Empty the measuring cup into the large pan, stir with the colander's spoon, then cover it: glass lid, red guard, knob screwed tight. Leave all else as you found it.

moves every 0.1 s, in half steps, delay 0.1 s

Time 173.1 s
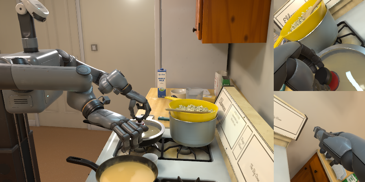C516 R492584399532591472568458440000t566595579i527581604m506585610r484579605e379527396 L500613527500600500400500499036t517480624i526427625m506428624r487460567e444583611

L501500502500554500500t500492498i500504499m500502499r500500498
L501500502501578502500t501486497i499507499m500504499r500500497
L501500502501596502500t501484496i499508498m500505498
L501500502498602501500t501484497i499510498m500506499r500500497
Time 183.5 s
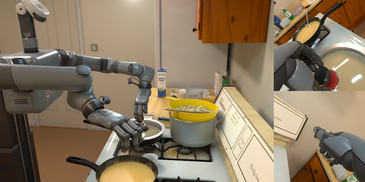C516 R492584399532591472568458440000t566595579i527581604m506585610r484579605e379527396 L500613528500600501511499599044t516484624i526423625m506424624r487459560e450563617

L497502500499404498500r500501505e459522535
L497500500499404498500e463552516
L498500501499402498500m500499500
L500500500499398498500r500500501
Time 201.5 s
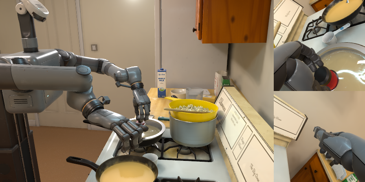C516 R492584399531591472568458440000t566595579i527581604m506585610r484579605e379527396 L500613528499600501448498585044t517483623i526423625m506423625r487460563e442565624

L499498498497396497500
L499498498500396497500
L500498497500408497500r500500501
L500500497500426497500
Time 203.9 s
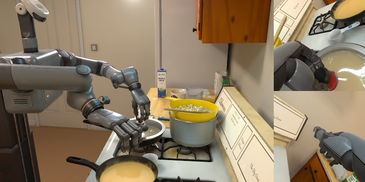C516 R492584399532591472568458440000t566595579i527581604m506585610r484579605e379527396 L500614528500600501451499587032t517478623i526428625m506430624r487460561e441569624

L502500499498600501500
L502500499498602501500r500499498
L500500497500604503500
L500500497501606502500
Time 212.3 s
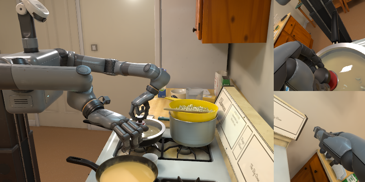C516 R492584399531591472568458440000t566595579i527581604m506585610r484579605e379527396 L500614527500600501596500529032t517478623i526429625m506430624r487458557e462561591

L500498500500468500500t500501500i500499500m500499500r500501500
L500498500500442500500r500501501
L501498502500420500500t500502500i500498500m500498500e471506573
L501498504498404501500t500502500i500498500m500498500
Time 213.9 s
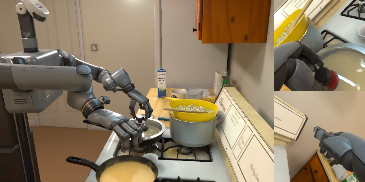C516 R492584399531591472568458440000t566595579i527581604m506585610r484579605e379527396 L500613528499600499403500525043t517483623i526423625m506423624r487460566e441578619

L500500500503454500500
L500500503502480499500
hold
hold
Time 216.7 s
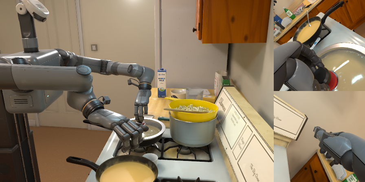C516 R492584399531591472568458440000t566595579i527581604m506585610r484579605e379527396 L500614527500600500525500597031t516478623i526429625m506431624r487458557e449566616

L499498498500566500500
L499498498500566500500
L499498498500566500500t502484497i499511498m500506498
L499498498500566500500
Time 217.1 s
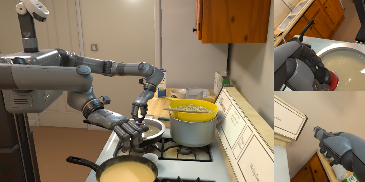C516 R492584399531591472568458440000t566595579i527581604m506585610r484579605e379527396 L500614527500600500569500572031t517478623i526429625m506432624r486458557e456565605

L499500498502564499500t502481495i499512497m500507497e525482444
L499500498502554499500t502479495i499513497m500508497
L500496500500542500500t501484496i499511497m500505498
L498496501500524500500t501483496m500506498
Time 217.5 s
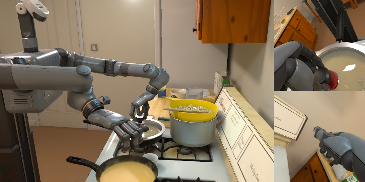C516 R492584399531591472568458440000t566595579i527581604m506585610r484579605e379527396 L500614527500600500594500535032t517478624i526429625m506432624r486458557e461563593

Lt501484496m500505498
Lt502483496m500506498
Li499512497
hold
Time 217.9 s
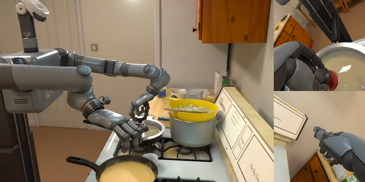C516 R492584399531591472568458440000t566595579i527581604m506585610r484579605e379527396 L500614527500600500596500529032t517478624i526429625m506431624r486458557e462562590

hold
L500494500
hold
L498494501
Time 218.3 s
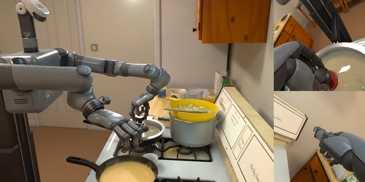C516 R492584399531591472568458440000t566595579i527581604m506585610r484579605e379527396 L500614527500600500596500529032t517479624i526429625m506431624r486458557e462562590

hold
hold
hold
hold
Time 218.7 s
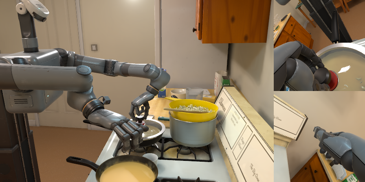C516 R492584399531591472568458440000t566595579i527581604m506585610r484579605e379527396 L500614527500600500596500529032t517479624i526429625m506431624r486458557e462562590

hold
hold
hold
hold
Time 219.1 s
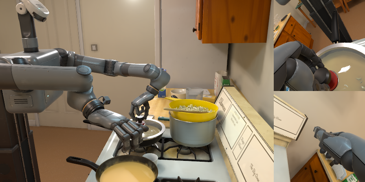C516 R492584399531591472568458440000t566595579i527581604m506585610r484579605e379527396 L500614527500600500596500529032t517479624i526429625m506431624r486458557e462562590

hold
hold
hold
hold
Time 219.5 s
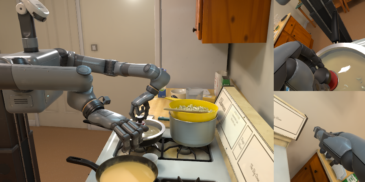C516 R492584399531591472568458440000t566595579i527581604m506585610r484579605e379527396 L500614527500600500596500529032t517479624i526429625m506431624r486458557e462562590

hold
hold
hold
hold
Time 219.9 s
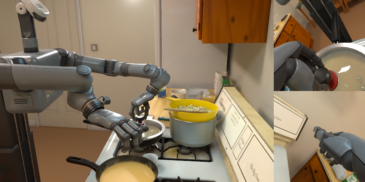C516 R492584399531591472568458440000t566595579i527581604m506585610r484579605e379527396 L500614527500600500596500529032t517479624i526429625m506431624r486458557e462562590

hold
hold
hold
hold
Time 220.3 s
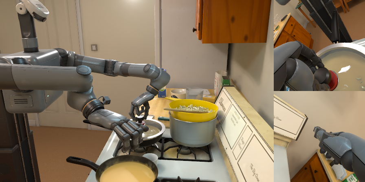C516 R492584399531591472568458440000t566595579i527581604m506585610r484579605e379527396 L500614527500600500596500529032t517479624i526429625m506431624r486458557e462562590

hold
hold
hold
hold
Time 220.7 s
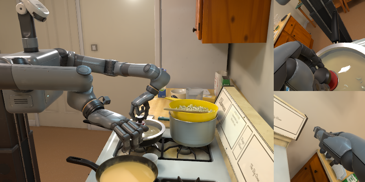C516 R492584399531591472568458440000t566595579i527581604m506585610r484579605e379527396 L500614527500600500596500529032t517479624i526429625m506431624r486458557e462562590

Lt503482496m500507497
hold
Lt501489498i499507499m500504499
L500494500500498500500t500498500i500501500m500501500
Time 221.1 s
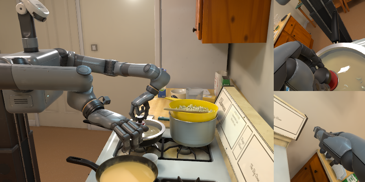C516 R492584399531591472568458440000t566595579i527581604m506585610r484579605e379527396 L500614527500600500596500529032t517479624i526429625m506432624r486458557e462562590

L501494502500486500500t499501500i500499500m500499500
L500494503500462500500t500501500i500499500m500498500
L500496506500434500500t500502500i500498500m500498500
L501500504500414500500t500503500i500498500m500497500e469510577
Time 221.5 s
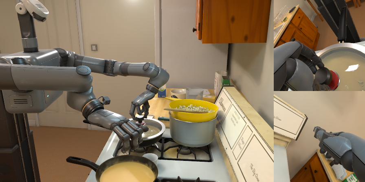C516 R492584399532591473568458440000t566595579i527581604m506585610r484579605e379527396 L500613527500600501588500548036t517480624i526427625m506429624r486458557e461563594

L502502506500402500500t500504500i500496500m500495500r500501503
L501502504498396501500t500503500m500495500r500502506
L498500501497396500500t500501500i500498499m500496500r500502507
L498500501499396498500r500501506
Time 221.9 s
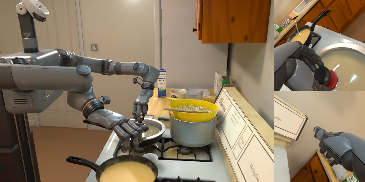C516 R492584399531591472568458440000t566595579i527581604m506585610r484579605e379527396 L501613528500600501531499595044t517484624i526423625m506424624r487459561e453565611

L498502501499396498500r500500504
L497502500499400498500m500501500r500500503e456522538
L497502500499402498500m500501500
L499502498499398498500
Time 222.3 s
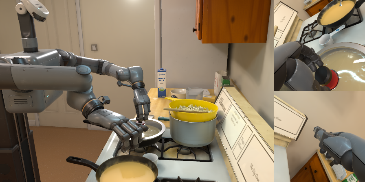C516 R492584399532591472568458440000t566595579i527581604m506585610r484579605e379527396 L501613528499600501456499590045t517484624i526422624m506423624r487460566e443567624

L499500498499396498500
L499500498499396498500
L499502498499402498500
L497502497502418499500
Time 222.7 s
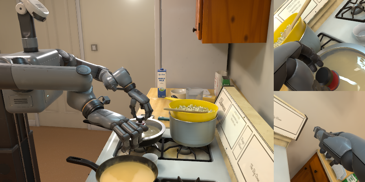C516 R492584399531591472568458440000t566595579i527581604m506585610r484579605e379527396 L500613528499600500406499533044t517484624i526422624m506423624r487460567e441576620

L499500498502438499500e526516454
L500500500502468499500
hold
hold
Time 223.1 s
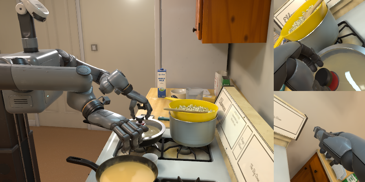C516 R492584399531591472568458440000t566595579i527581604m506585610r484579605e379527396 L500613528500600500400500497044t517484624i526422624m506423624r487460567e445581612

L499500498500500500500
L499500498
hold
hold
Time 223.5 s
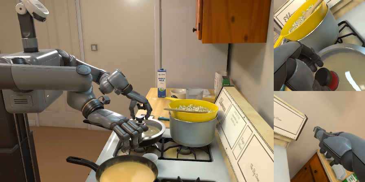C516 R492584399532591472568458440000t566595579i527581604m506585610r484579605e379527396 L500613528500600500400500496044t517484624i526422624m506423624r487460567e445581611

hold
Lt500497500i500502500m500503500
L500500500500502500500t500495500i499508500m500505500
L500500500500504500500t500495500i499510500
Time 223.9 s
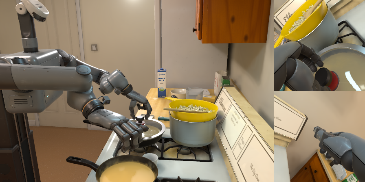C516 R492584399532591472568458440000t566595579i527581604m506585610r484579605e379527396 L500613528500600500400500497042t517483624i526423624m506425624r487460567e445581611

L500500500500508500500t501500500i500504500m500505500
L500500500500520500500t500501500i500499500m500505500
L500500500500536500500t500494499i500502500m500501500
L501500502500550500500t501484497i499508499m500504498r500500498
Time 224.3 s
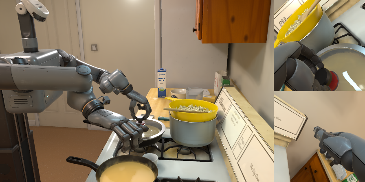C516 R492584399531591472568458440000t566595579i527581604m506585610r484579605e379527396 L500613527500600500400500509036t517482624i526428625m506431624r487460567e444580613

L498500501500562500500t501480496i499510498m500506498r500500497e484468543
L500500500500566500500t501479495i499511497m500508497
L501500502500566500500t502478494i499513497m500509497r500500497
L501500502500566500500t503476493i499514496m500510496r500500497
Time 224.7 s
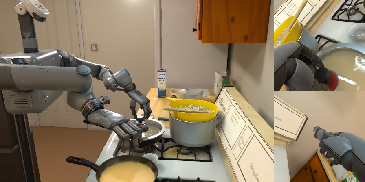C516 R492584399532591472568458440000t566595579i527581604m506585610r484579605e379527396 L500613527500600501415500553032t516478623i526429625m506431624r487460564e441574621

L500500500500566500500
L500500500498566501500r500500497
L500498500498566501500
L500498500500566500500
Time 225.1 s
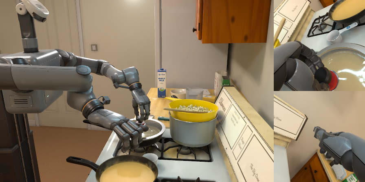C516 R492584399532591472568458440000t566595579i527581604m506585610r484579605e379527396 L500614527500600500451500587031t517477623i526428624m506431624r487460560e441567625

L502496499502566499500i499515497r500499498
L502496499500566500500
L500496500500566500500
L500498500500568500500t502477494i499515496r500499499
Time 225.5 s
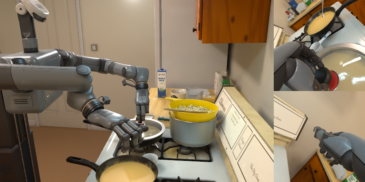C516 R492584399531591472568458440000t566595579i527581604m506585610r484579605e379527396 L500614527500600500499500600031t517477623i526428625m506431624r487459558e446564621

L500496500500568500500
L500496500502566499500
L500496500502566499500
L500496500503566500500
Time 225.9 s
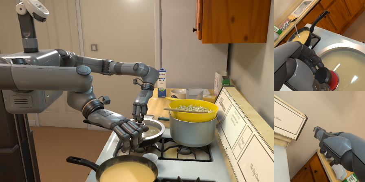C516 R492584399531591472568458440000t566595579i527581604m506585610r484579605e379527396 L500614527500600500548500588031t517478623i526428625m506431624r487458557e453565611

L498498501503566500500e531486441
L498498501502566499500
L500496500500564500500
L500498500500556500500
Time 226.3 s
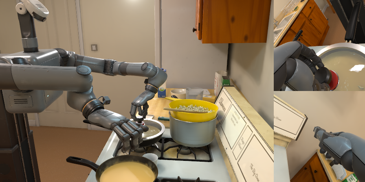C516 R492584399531591472568458440000t566595579i527581604m506585610r484579605e379527396 L500614527500600500585500553031t517477623i526428625m506431624r487458557e459563599

L500498500502542499500
L500496503502524499500t501484496i499512497m500506498r500499499
Lt501482496i499513497m500507498
Lt502479495i499514497m500508498
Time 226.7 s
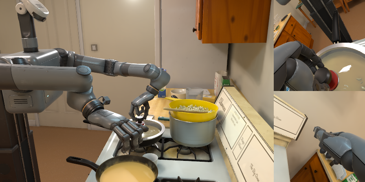C516 R492584399531591472568458440000t566595579i527581604m506585610r484579605e379527396 L500614527500600500596500529032t517478623i526428625m506431624r486457557e462562590

Lt502477493i499515496m500510496
hold
Lt503478494i499516496
Lm500510497
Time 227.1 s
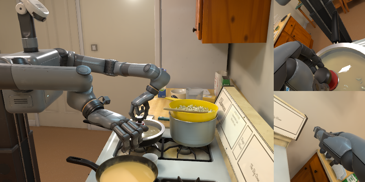C516 R492584399531591472568458440000t566595579i527581604m506585610r484579605e379527396 L500614527500600500596500529031t516477623i526428625m506431624r486457556e462562590

hold
hold
hold
hold
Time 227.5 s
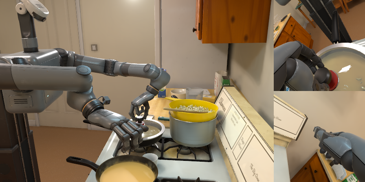C516 R492584399531591472568458440000t566595579i527581604m506585610r484579605e379527396 L500614527500600500596500529031t516477623i526428625m506431624r486457556e462562590

hold
hold
hold
hold
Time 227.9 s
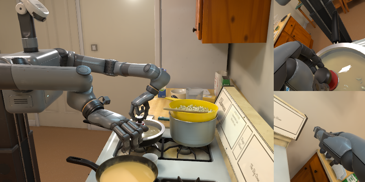C516 R492584399531591472568458440000t566595579i527581604m506585610r484579605e379527396 L500614527500600500596500529031t516477623i526428625m506431624r486457556e462562590

hold
hold
hold
L501496502500498500500t502483496i499512498m500507498
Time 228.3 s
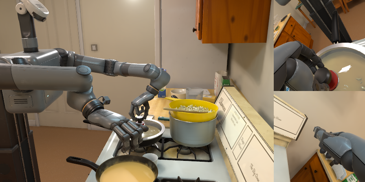C516 R492584399531591472568458440000t566595579i527581604m506585610r484579605e379527396 L500614527500600500596500529031t516477623i526428625m506431624r486457556e462562590

L500496503500492500500t501494499i500504499m500503499
L500496503500468500500t500501500i500499500m500499500
L501496504500440500500t500501500i500499500m500499500e483502554
L500496506499418498500t501502500i500498500m500499500
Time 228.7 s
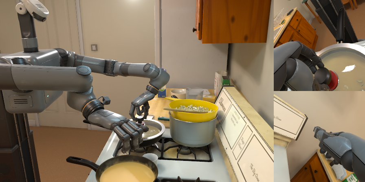C516 R492584399531591473568458440000t566595579i527581604m506585610r484579605e379527396 L500613527500600500590500544034t515479623i526427625m506429624r486457556e461563593

L500500506499402498500t501502500i500498500m500498500
L501500504500396500500t501505500i500495500m500496500r500501502
L501500502500394500500m500496500r500501505e450496586
L500500500497396500500t500503500m500497499r500501505
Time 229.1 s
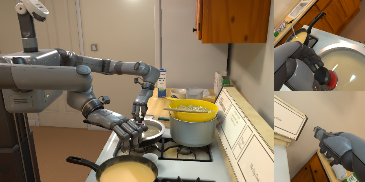C516 R492584399532591472568458440000t566595579i527581604m506585610r484579605e379527396 L501613528500600502538498593042t517482623i526423625m506424625r487458557e454564610

L498502501497398500500t500501500i500500499r500501505
L496502501497400500500i500502500m500499500r500501505e453524543
L496500498497402500500m500501500r500501504e457552524
L496498498499398498500r500501503
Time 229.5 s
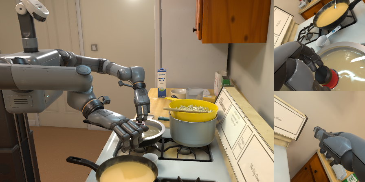C516 R492584399532591472568458440000t566595579i527581604m506585610r484579605e379527396 L500613528499600502463498593045t517484623i526422625m506422624r487459564e444565623

L497500497499396498500m500501500
L497500497497396497500
L497500497497396497500
L497500497499408498500
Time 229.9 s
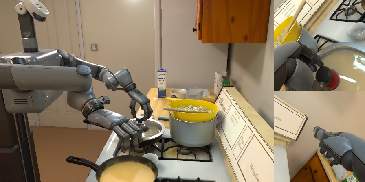C516 R492584399531591472568458440000t566595579i527581604m506585610r484579605e379527396 L500613528499600501409499541044t517484623i526423625m506423624r487460566e441576621

L499500498499428498500
L499500498499456498500
hold
hold
